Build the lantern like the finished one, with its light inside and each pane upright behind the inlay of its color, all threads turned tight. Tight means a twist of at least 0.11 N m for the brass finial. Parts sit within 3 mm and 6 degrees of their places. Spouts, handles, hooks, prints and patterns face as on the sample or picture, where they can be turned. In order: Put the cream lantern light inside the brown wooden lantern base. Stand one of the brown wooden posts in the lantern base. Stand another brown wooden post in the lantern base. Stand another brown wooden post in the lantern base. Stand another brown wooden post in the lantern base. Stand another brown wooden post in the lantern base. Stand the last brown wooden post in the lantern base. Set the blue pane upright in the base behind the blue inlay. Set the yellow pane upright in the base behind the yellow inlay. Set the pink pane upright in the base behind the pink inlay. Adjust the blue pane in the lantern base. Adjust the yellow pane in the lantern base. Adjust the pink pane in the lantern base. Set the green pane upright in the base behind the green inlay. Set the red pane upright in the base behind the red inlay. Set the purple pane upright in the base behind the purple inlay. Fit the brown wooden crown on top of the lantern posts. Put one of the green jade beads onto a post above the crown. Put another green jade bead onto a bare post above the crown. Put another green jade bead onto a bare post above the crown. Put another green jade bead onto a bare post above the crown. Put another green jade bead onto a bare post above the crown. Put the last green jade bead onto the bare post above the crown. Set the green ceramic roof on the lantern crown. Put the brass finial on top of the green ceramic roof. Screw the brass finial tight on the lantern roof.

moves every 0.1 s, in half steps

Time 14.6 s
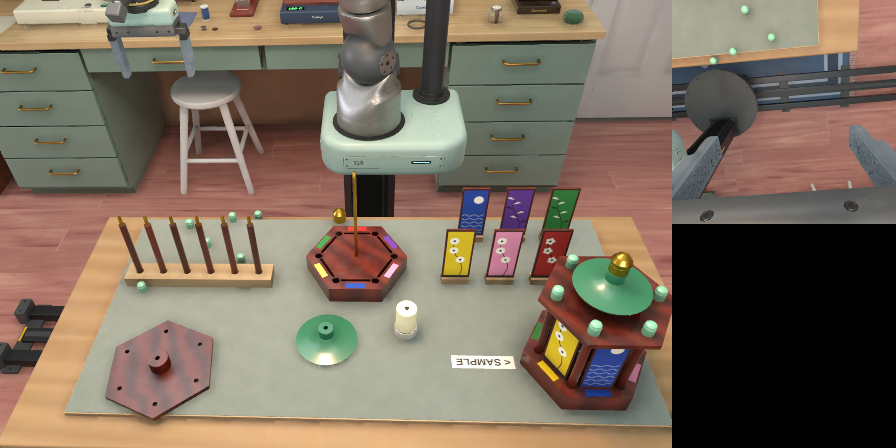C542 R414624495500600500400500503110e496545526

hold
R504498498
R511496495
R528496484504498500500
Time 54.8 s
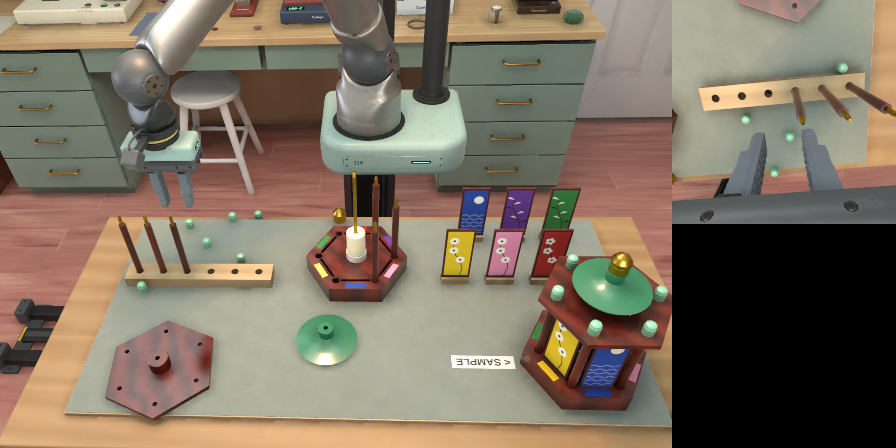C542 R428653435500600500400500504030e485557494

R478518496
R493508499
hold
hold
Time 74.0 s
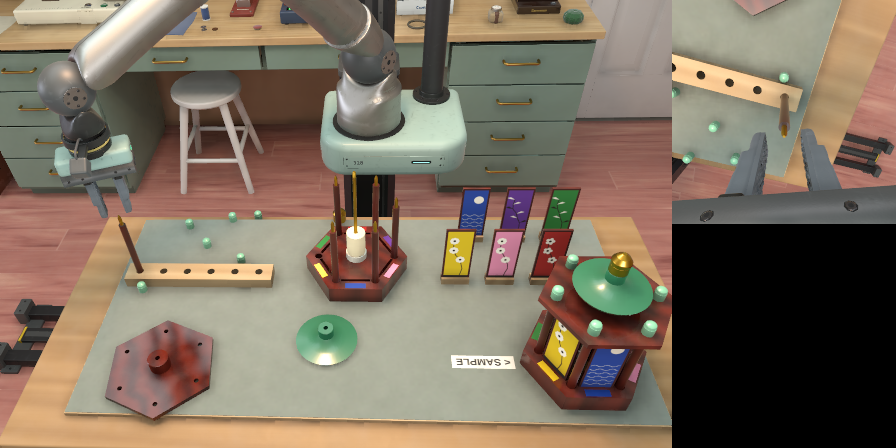C542 R402656435501600500405500469029e469568488

R500500500
hold
R500502500
R500508500
R499518503
R499534503501500502500
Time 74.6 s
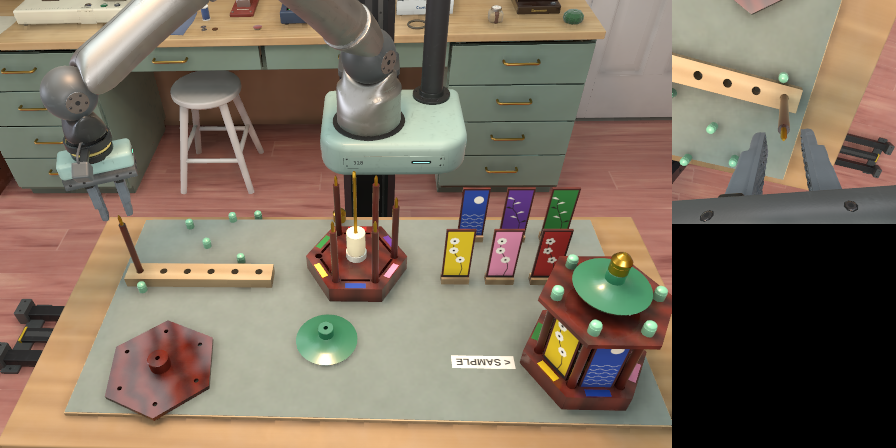C542 R402658435500600500405500469029e469568488

R500546500
R502548499
R500542500
R500528500
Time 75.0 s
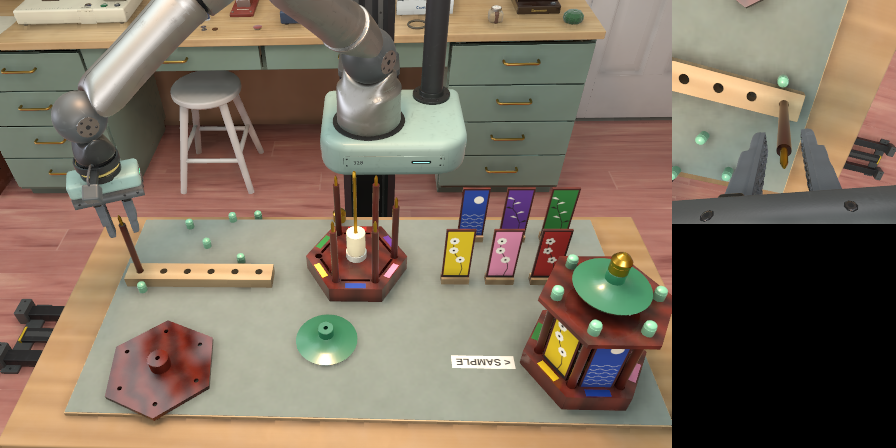C542 R402668435500600500405500469029e467571486

R500516500
hold
R500502500
R500500500500500500472
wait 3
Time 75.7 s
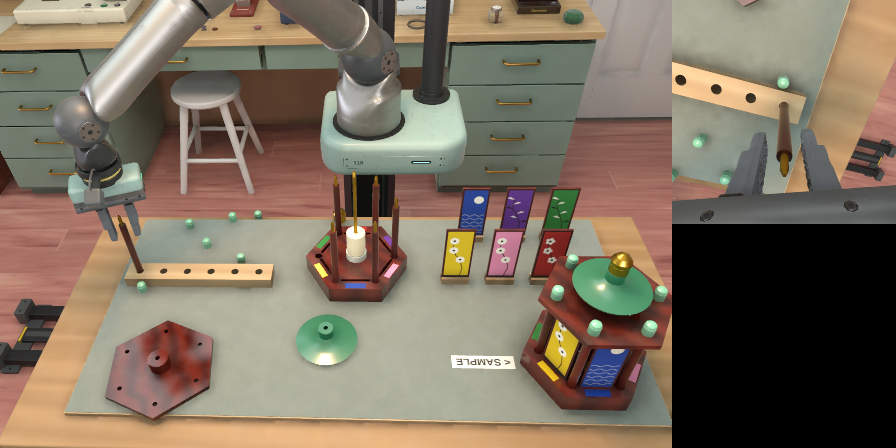C542 R402670435500600500405500469029e466572485

hold
hold
hold
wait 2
R500494500
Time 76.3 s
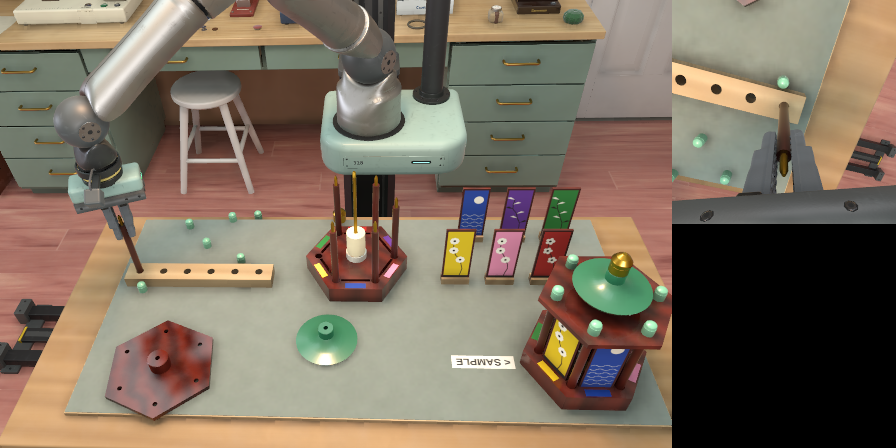C542 R402669435500600500405500469011e466572485

R500486500
R500474500
R502464499
R512454501500496500500
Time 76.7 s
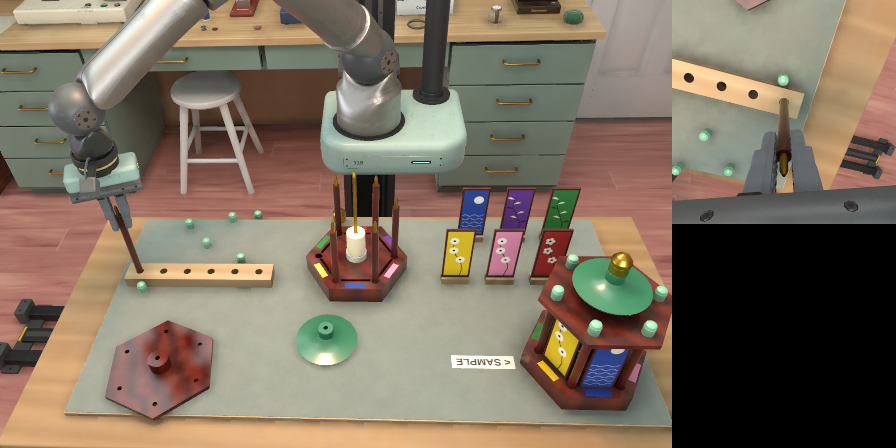C542 R402663435500600500405500469011e468570487

R524450504500488500500
R545448504500480500500
R567450504500472500500
R586460506500466500500
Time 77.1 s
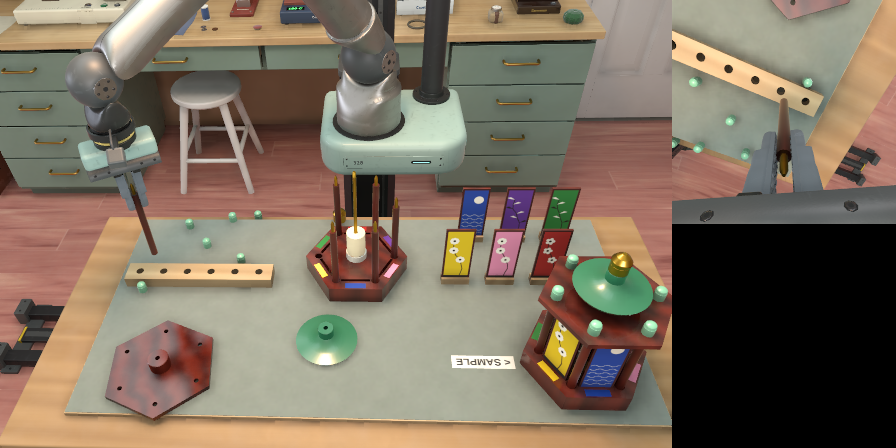C542 R414652436499600500412499452011e475562492

R595474506500464500500
R597486502501464497500
R599494502501464497500
R601500501500464500500
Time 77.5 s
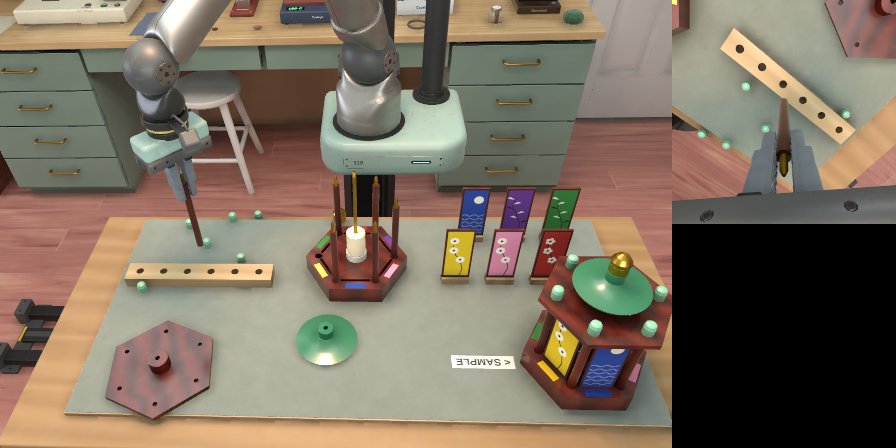C542 R436649437500600500429500430011e486554500

R602504502500464500500
R600508503502466499500
R601512501502466499500
R601514501500464500500
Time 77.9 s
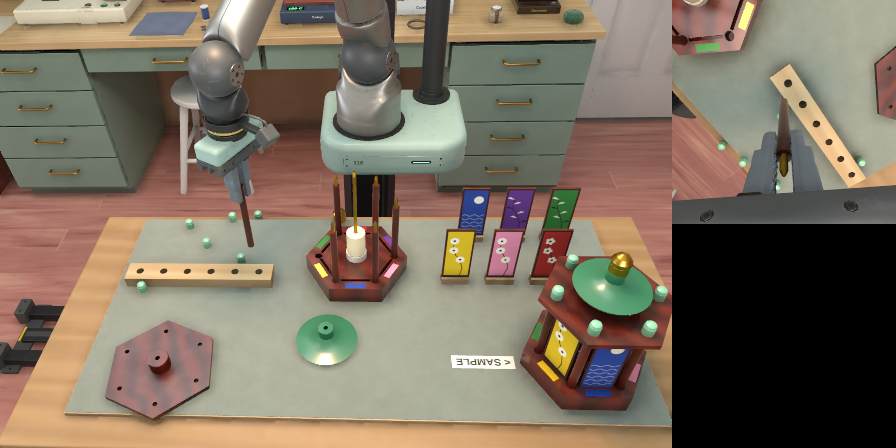C542 R459651437499600500450500413011e495549506

R600514503500464500500
R598514504499466498500
R597516505499468498500
R586516506500474500500
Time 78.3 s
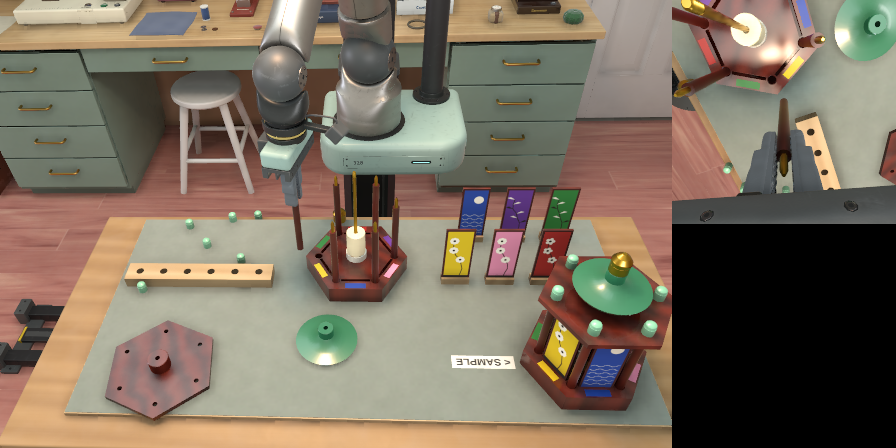C542 R480655438499600499474499404011e502547511

R570518505502482499500
R546516502
R523510502
R510504502
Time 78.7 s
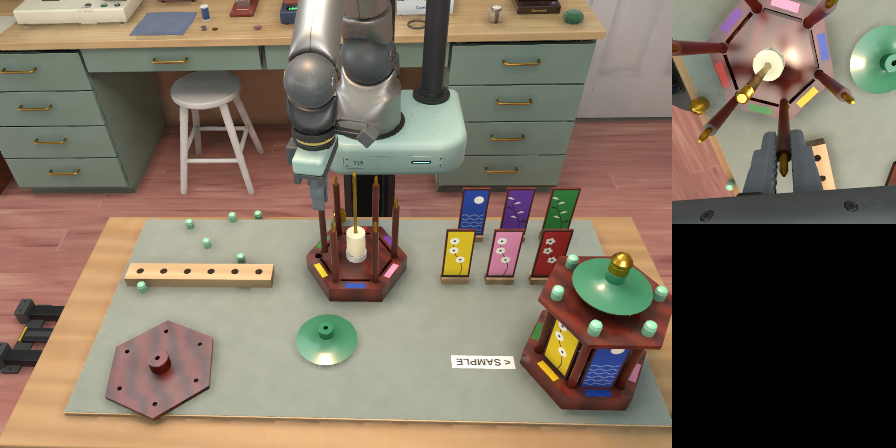C542 R489658439500600500479500402011e504546511

hold
hold
hold
R494504501
R489506501
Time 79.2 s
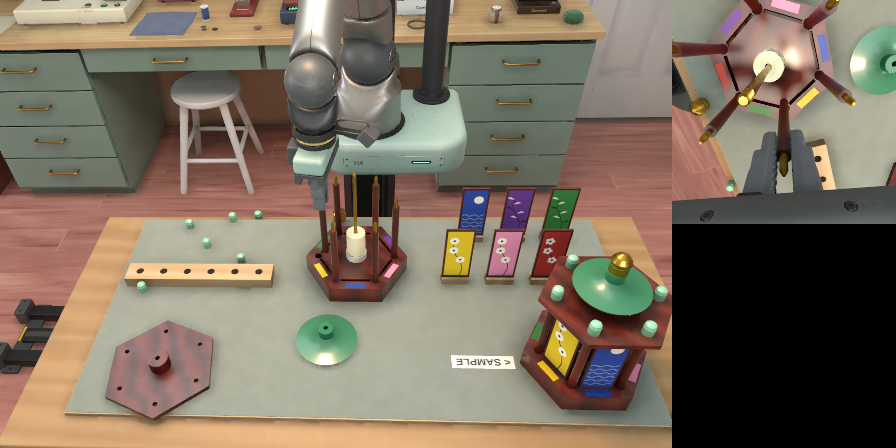C542 R489658439500600500479500402011e504547511

R486508503498500501500
R484510504
R489512501
R496516500501500502500
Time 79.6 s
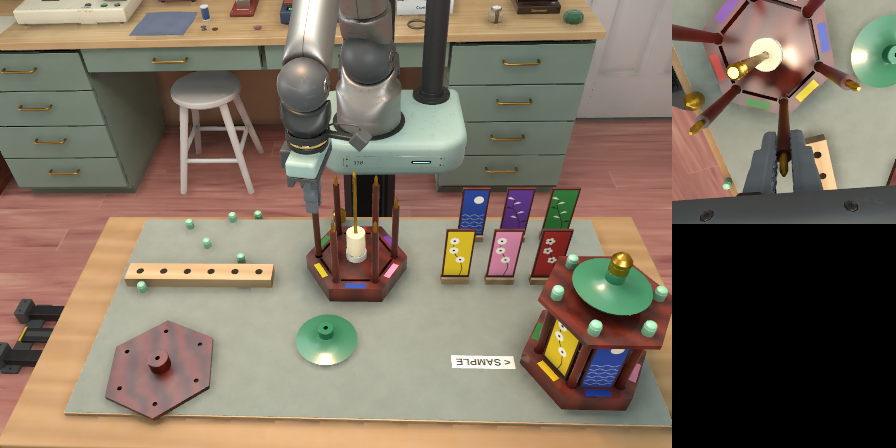C542 R486660440500600499479499402011e503547510

R498518501
R500520500
R500524500
R500526500
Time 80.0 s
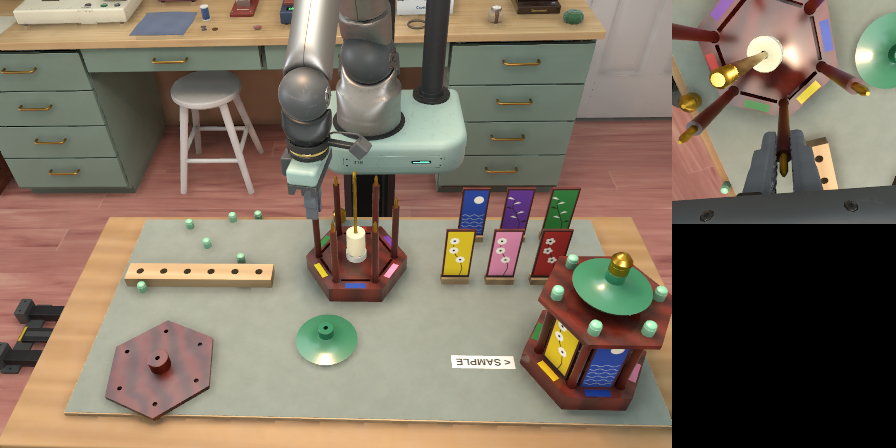C542 R486664440499600500479500402011e502548507

R500522500
R500516500
R500508500
R500502500
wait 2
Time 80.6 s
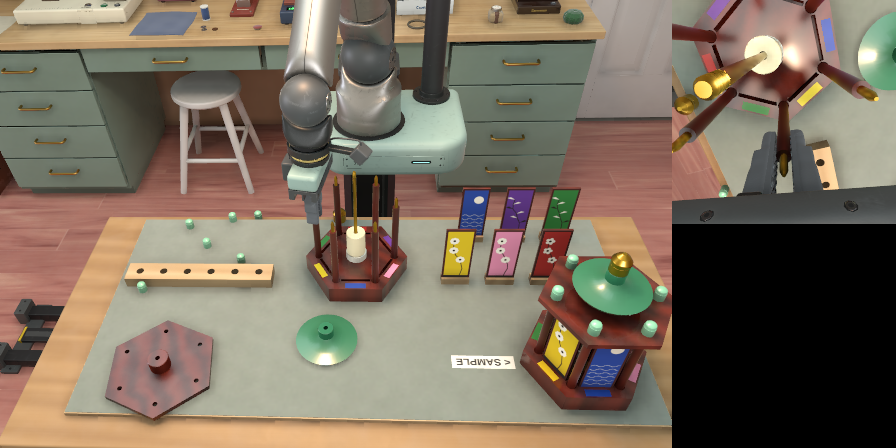C542 R486666440499600500479500402011e502548506

R500502500500500500510
R500502500500500500504
hold
hold
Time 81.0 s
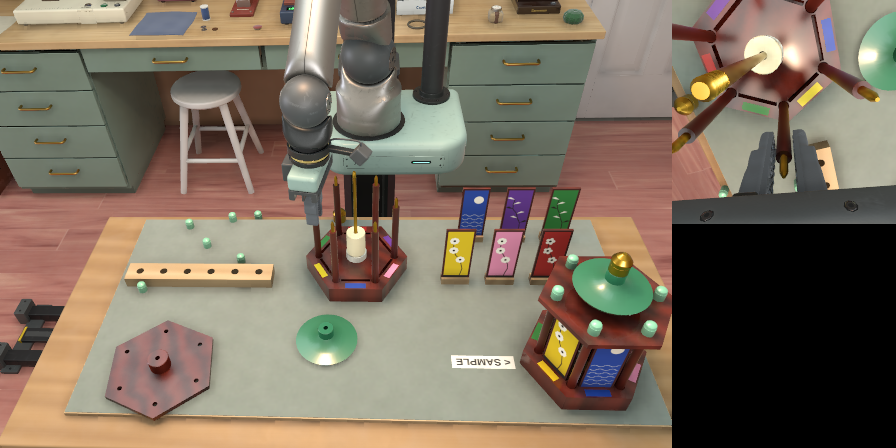C542 R486666440499600500479500402015e502548506

hold
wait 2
R500490500
R500480500
R500464500
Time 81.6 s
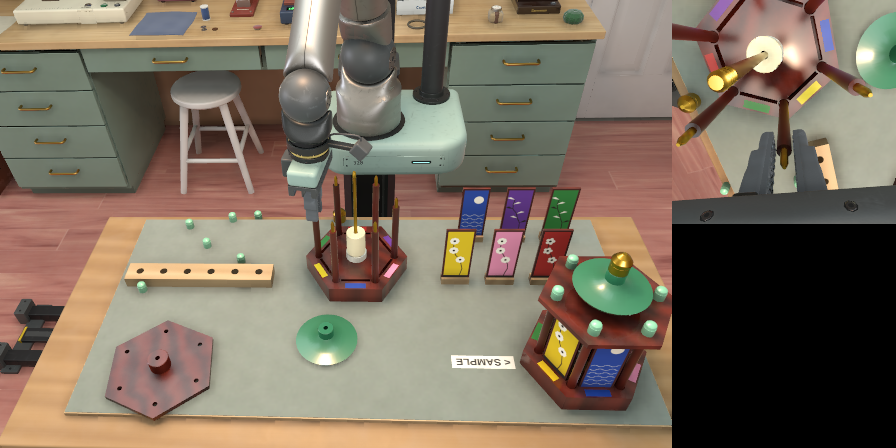C542 R486663440499600500479500402015e502548508

R500452500
R501444502
R505444506
R520450517502498504500
